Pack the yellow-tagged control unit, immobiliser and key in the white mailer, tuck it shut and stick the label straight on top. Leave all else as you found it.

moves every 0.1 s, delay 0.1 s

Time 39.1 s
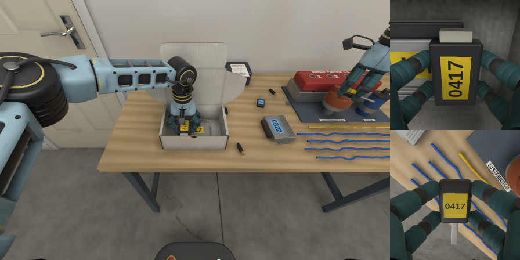C550 R616572349500600500567500575028t519479630i519522631m481522631r481478631e610529273 L489612349500600500400500501042t519529631i519472630m481472630r481529631e431538302 E500550

R472503497500484500500 Lt500499500i500499500m500499500r500499500
R453506496500473500500 L499498499t500502500i500498500m500498500r500502500
R440507496500465500500 L499497499t500504500i500497500m500497500r500504500
R430509495500458500500e495498506 L499489499t500509500i500493500m500493500r500508500
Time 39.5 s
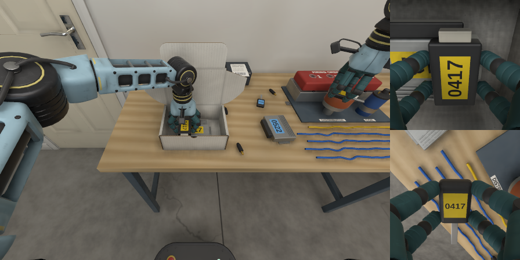C550 R604574349500600500546500589028t519479630i519522631m481522631r481478631e610530273 L489611349500600500400500501047t519532631i519468631m481469631r481532631e431538302 E500550

R425510495500455500500e491497510 L499480499i500492500m500492500r500508500
R423510495500454500500e487496514 L499471499t500504500i500494500m500494500r500505500
R422510495500454501500e483497519 L498464499
R422511495500453501500e480497521 L497456498
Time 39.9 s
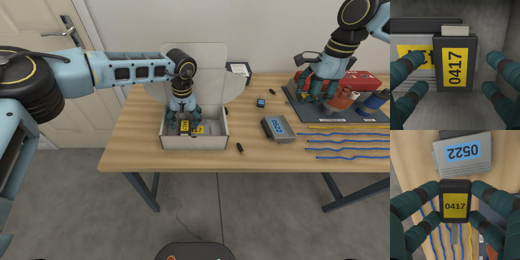C550 R583577348501600500503499600028t519479630i519522631m481522631r481478631e608529275 L489605349500600500400500501061t519539631i519462631m481462631r481538631e431535302 E500550

R422512495500453501500e476498524 L492452497500502500500
R422511495500453501500e471498527 L479457494500514500500
R421511494499453501500e467499528 L463467491500528500500
R421511495499453501500e462500529 L448479488500541500500
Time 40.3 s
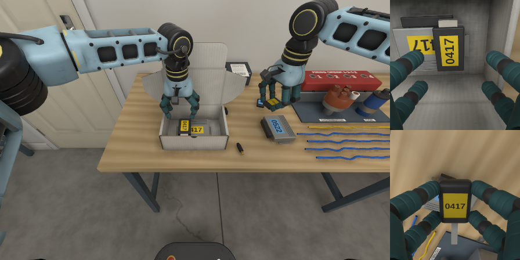C550 R554581347501600500446500584028t519479630i519522631m481522631r481478631e599528284 L484589348500600500401500514061t519539631i519461631m481461631r481539631e425528298 E500550

R421511495500453501500e458502529 L438487486500548500500
R421511495500453501500e455504528 L433492485499551500500
R422511495500454501500e451505526 L432492485499552501500
R425513495500454501500 L432492485500552501500
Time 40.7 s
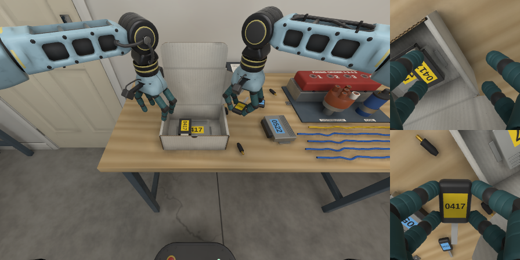C550 R529585346501600500410501544028t519479630i519522631m481522631r481478631e585528294 L464586344501600500424500564061t519539631i519461631m481461631r481539631e407528291 E500550

R431516495500456501500 L432493485500552501500
R446524496500466501500 L434494485500551501500
R463533497501479501500 L438494485499548501500
R481541498501490501500e485519508 L448495487499541501500
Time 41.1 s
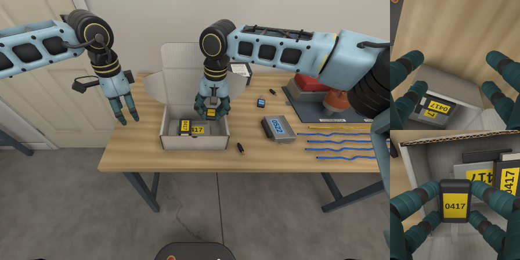C550 R510592345501600500400501504028t519479630i519522631m481522631r481478631e572533300 L442583339501600501472500596061t519539631i519461631m481461631r481539631e392532281 E500550

R493545499e492519506 L460496490500532501500
R499540499e496516504 L475497494500520501500
R501533499
R501525499
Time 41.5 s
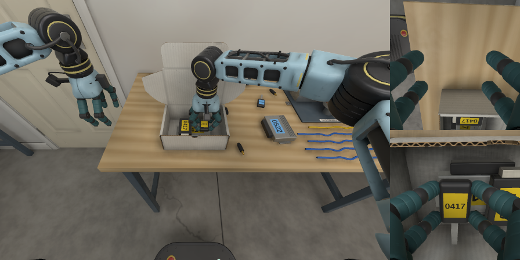C550 R507606345500600500400500501028t519479630i519522631m481522631r481478631e569538301 L431582337501600500500500600061t519539631i519461631m481461631r481539631e386534275 E500550

R502521499
R502514499
R501507499
hold
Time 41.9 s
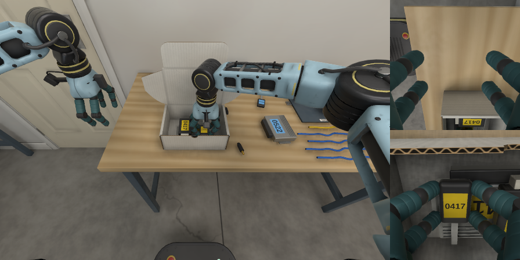C550 R508612345500600500400500501028t519479630i519522631m481522631r481478631e569541302 L431582337500600500501500600061t519539631i519461631m481461631r481539631e386534275 E500550

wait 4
R503499499 L503499499
hold
hold
hold
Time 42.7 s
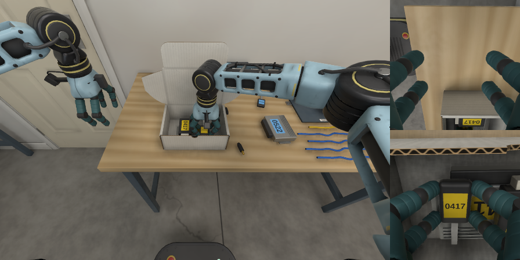C550 R508612345500600500400500501028t519479630i519522631m481521631r481478631e570541302 L431582337500600500501500600061t519539631i519461631m481461631r481539631e386534275 E500550

hold
Rt500516495i500472487m500472487r500526489
Rt500507498i500488496m500488496r500511497
R501499499t500499500i500501500m500501500r500499500
Rt500498500i500503500m500503500r500497500
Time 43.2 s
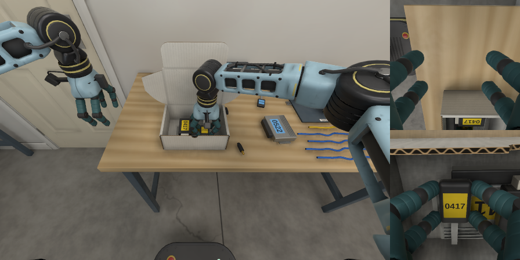C550 R508612345500600500400500501029t519478631i519523631m481522631r481477631e570541302 L431582337500600500500500600061t519539631i519461631m481461631r481539631e386534275 E500550

Rt500496500i500504500m500504500r500496500
Rt500492500i500508500m500508500r500492500
Ri500506500r500494500
hold
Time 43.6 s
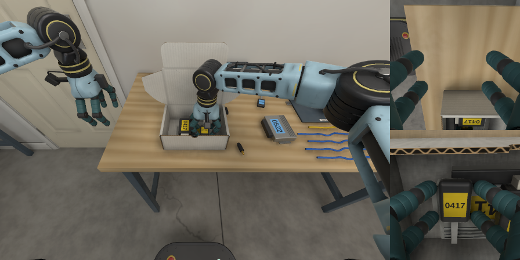C550 R508612345500600500400500501038t519473631i519528631m481527631r481472631e570541302 L431582337500600500500500600061t519539631i519461631m481461631r481539631e386534275 E500550

hold
R501499499
R501498499
R501492499
R501484499
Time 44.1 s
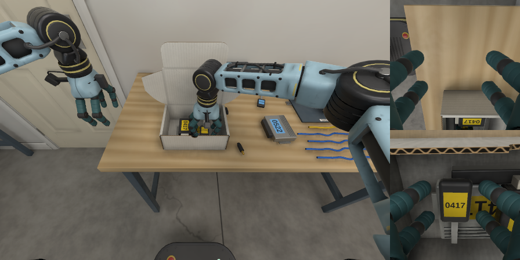C550 R508611345500600500400500501046t519469631i519531631m481531631r481469631e570540301 L431582337500600500500500600061t519539631i519461631m481461631r481539631e386534275 E500550

R501476499
R501472499
R501465499
R500458499e497481497
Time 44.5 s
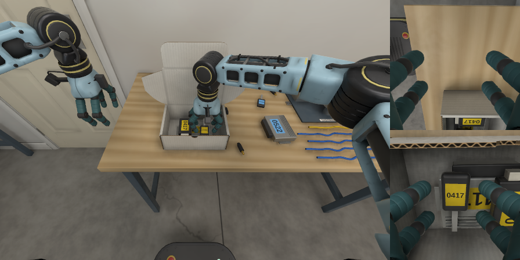C550 R508604345500600500400500501046t519469631i519531631m481531631r481469631e571537301 L431582337500600500500500600061t519539631i519461631m481461631r481539631e386534275 E500550

R500457499e497480496
R500461498
R501473498
hold
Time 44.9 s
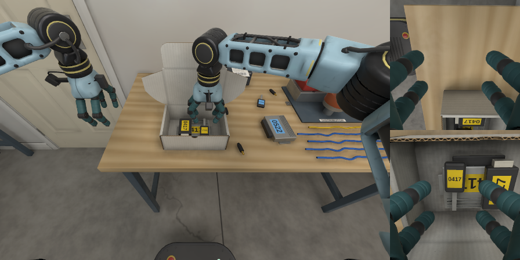C550 R508591345500600501400500501046t519469631i519531631m481531631r481469631e570531299 L431582337500600500500500600061t519539631i519461631m481461631r481539631e386534275 E500550

hold
hold
hold
R505496499502493501500t500505500i500495500m500495500r500505500 L506494503500500495500t500491500i500510501m500510501r500490500
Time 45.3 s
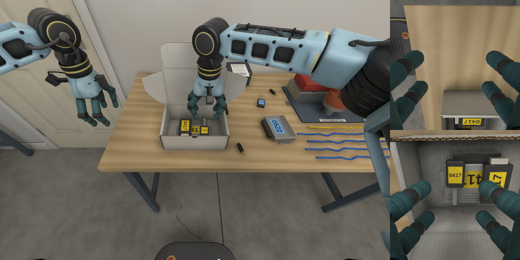C550 R508588345500600500400500501046t519469631i519531631m481531631r481469631e570531299 L431582337500600500500500600061t519539631i519461631m481461631r481539631e386534275 E500550

R511492498505485502500 L511488508500500489500t500488500i500513501m500512501r500488500
R518487498509475504500t500505500i500495500m500495500r500505500 L518480515500500481500t500488500i500512500m500512500r500488500
R523484498512468504500t500501500i500499500m500498500r500501500 L522475520500500475500t500497499i500505499m500505499r500495499
R527482497515462504500t500506499i500491498m500491498r500509498e543496483 L526471523500500471500t500490497i500515496m500516496r500484496e507501509
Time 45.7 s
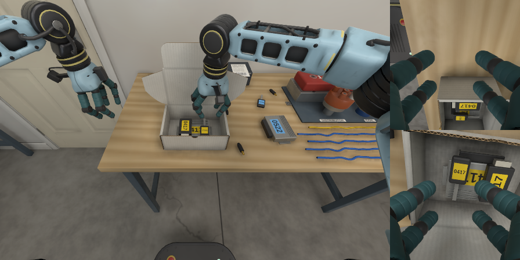C550 R513585345496600508403498478037t519474631i519527631m481527631r481473631e579530297 L436577341518598500501500600037t519526631i519473631m481473631r481527631e387534277 E500550

R528480497517460502500t500502500i500497500m500497500r500503500e544496480 L527469525501500468500t500496499i500505499m500505499r500495499e509502511
R529480497519459500500t500508498i500488497m500488497r500512497e544498477 L528468527501500467500t500489498i500515496m500515496r500486496
R529479497520459499500t500499501i500501501m500502501r500499501e543502475 L528468527501500466500t500503502i500496502m500495502r500505502
R529480497521459497500t500498501i500503501m500503501r500497501 L529468527501500466500i500494502m500494502r500506502
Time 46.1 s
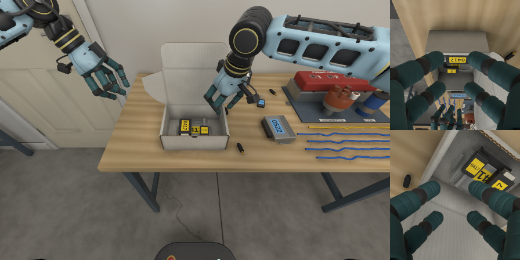C550 R521579344487596525423506436023t519479630i519519630m481519630r481481630e594529289 L446567350552585499501500600018t519519630i519484629m481484629r481517629e390535281 E500550

R529480497521460495500 L529469527501499467500
R529480497522461493500 L529470527500499467500t500502500
R529480497523462492500 L529470527500499467500
R528480497524464491500 L528472526500500467500
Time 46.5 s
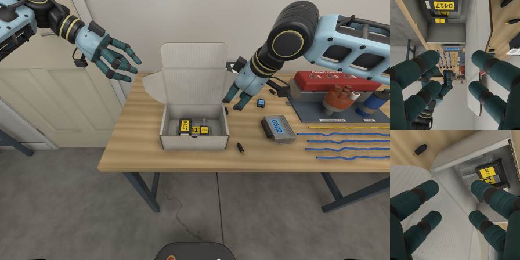C550 R531572344477589540460529413031t519476631i519524631m481524631r481476631e606532280 L456556360580560499501500600031t519524631i519476631m481477631r481524631e396539287 E500550

R526482497523467490500 L527473524501500469500
R522485498520473491500 L523477520501499474500
R517489498516479492500 L518482515500499479500
R510493499510487495500 L511489509500499487500
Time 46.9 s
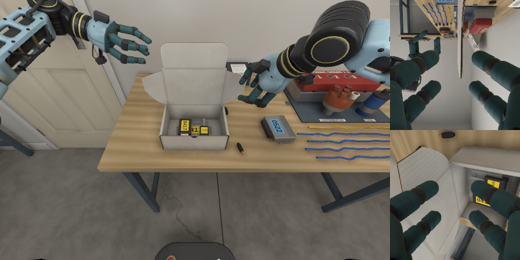C550 R537567344471581551491551414031t519476631i519524631m481524631r481476631e613535272 L463548367593536499501500600032t519524631i519476631m481476631r481524631e401543292 E500550

R505496499
hold
hold
hold
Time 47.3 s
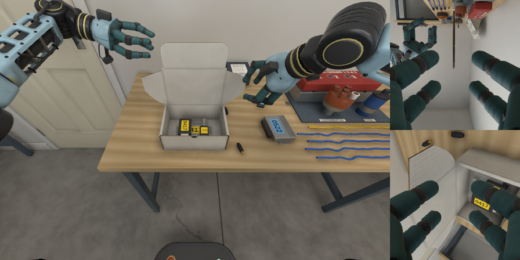C550 R539566344469579553499556417031t519476631i519524631m481524631r481476631e616537268 L466546368596528500500500600032t519524631i519476631m481476631r481524631e404545293 E500550

hold
hold
L500500498
R499500499 L499500497
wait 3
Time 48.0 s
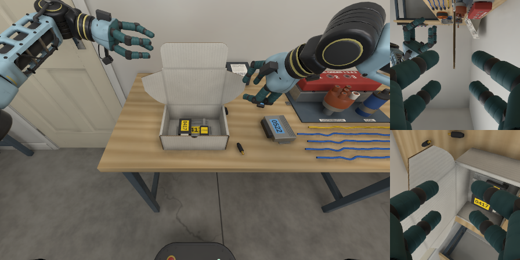C550 R539566344469579553499556417031t519476631i519524631m481524631r481476631e616537269 L465546368596528500500500600032t519524631i519476631m481476631r481524631e403545293 E500550

hold
L511502499499500500500t500495500i500505500m500505500r500496500
L522505499498500500500
L532509498497500500500t500495500i500505500m500505500r500496500
L535510498t500495500i500505500m500505500r500496500
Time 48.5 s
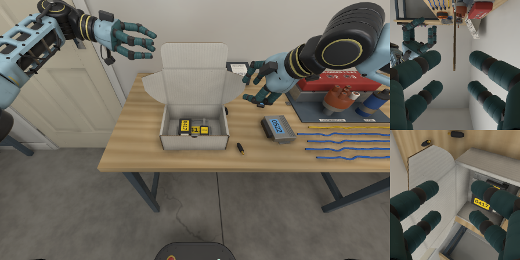C550 R539566344469579553499556417031t519476631i519524631m481524631r481476631e616537269 L470547368596528499500501600024t519520631i519480631m481480631r481521631e405546294 E500550

L534509498t500495500i500505500m500505500r500496500
L530507498t500495500i500505500m500505500r500496500
L520505498t500495500i500505500m500505500r500496500
Lt500495500i500505500m500505500r500496500
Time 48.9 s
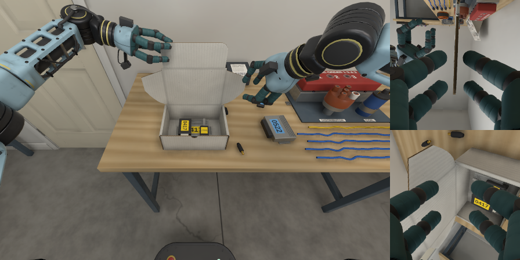C550 R539566344469579553499556417031t519476631i519524631m481524631r481476631e616537269 L480550368596528499500503600012t519514631i519486631m481486631r481517631e407547295 E500550

Lt500495500i500505500m500505500r500496500
L501500499t500495500i500505500m500505500r500496500
Lt500495500i500505500m500505500r500496500
Lt500501500i500505500m500501500r500496500
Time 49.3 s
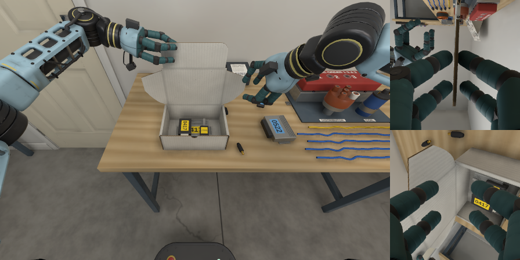C550 R539566344469579553499556417031t519476631i519524631m481524631r481476631e616537269 L482551368596528499500503600001t519508631i519491631m481491631r481512631e407547296 E500550

L501499498t500501500i500500499m500499500r500496501
L501499497501500500500i500499499r500496500
L501500494508500500500i500499500r500495500
L500500491517500500500t500496498i500505498m500505498r500496498
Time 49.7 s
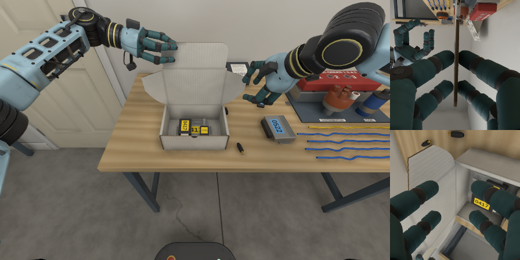C550 R539566344469579553499556417031t519476631i519524631m481524631r481476631e616537268 L482551368596528499500502600002t519510631i519491631m481490631r481508631e406547295 E500550

L500501486528500500500t500493497i500511496m500512496r500491496
L500503482537500500500t500490495i500517492m500517492r500486492e471509481
Re499496500 L499506480542501500500t500491496i500518492r500484491
L499508479544501500500m500513493r500482490
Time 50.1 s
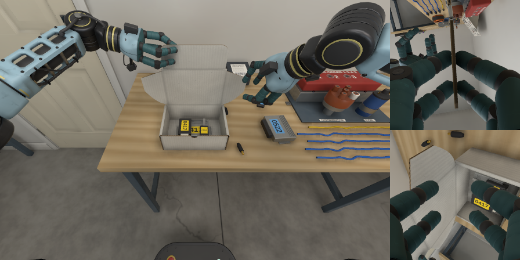C550 R539566344469579553499556417031t519476631i519524631m481524631r481476631e616537269 L482551364596526508500471596000t519506630i519492631m481495630r481509631e397550289 E500550

R500499499 L499512481545500500500r500483492
L499515483545500500500t500493497m500511495
L499517486545500500500
L499519488545500501500
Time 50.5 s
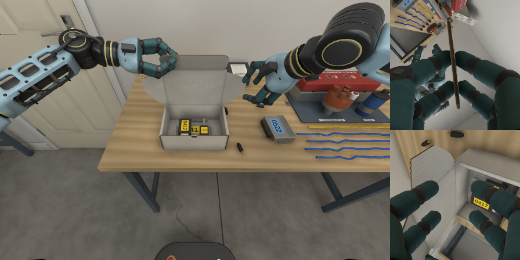C549 R539566344469579553499556417031t519476631i519524631m481524631r481476631e616536269 L482554358596519520500428569000t519506630i519492631m481495630r481509631e389557282 E500550

L499521490546500501500
L500522492546500500500
L500523495545500500500
L500523498545500500500
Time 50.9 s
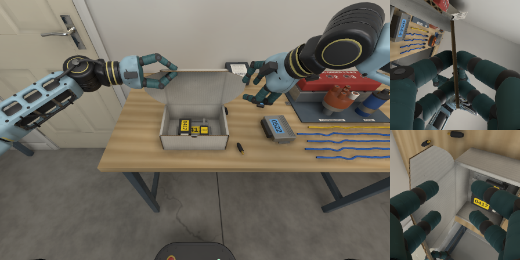C549 R539566344469579553499556417031t519476631i519524631m481524631r481476631e616536269 L482560355596509526500405530000t519507630i519493631m481495630r481509631e387565278 E500550

L499523501545500500500t500491496m500510495r500482491
L499522503544500500500e517539496
L499519503539500500500
L499516501531500500500
